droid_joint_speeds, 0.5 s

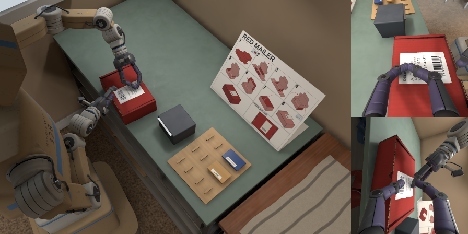R joints 16 -5 -75 102 41 -44 11, 370 139 876, 73 58 -35, 44 0 90, 22, tips 0 -19 146, 0 19 147. L joints 74 35 -77 69 -63 23 124, 472 147 848, 1 -71 -71, -100 -1 0, 0, tips 0 3 144, 0 -7 145. Torso joints 452. Base. Camera 186 -701 1985, 27 46 -84, 87 -50 0

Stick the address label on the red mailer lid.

[0.03, 0.38, 0.44, 0.35, -0.96, -0.19, 0.72, 0.83, 0.000, 0.000, 0.000, 0.000, 0.000, 0.000, 0.02, 0.00, 0.02, 0.04, -0.02, -0.02, 0.04, 1.00, 0.000, 0.000, 0.000, 0.000, 0.000, 0.000, 0.000, 0.000, 0.000, 0.000]
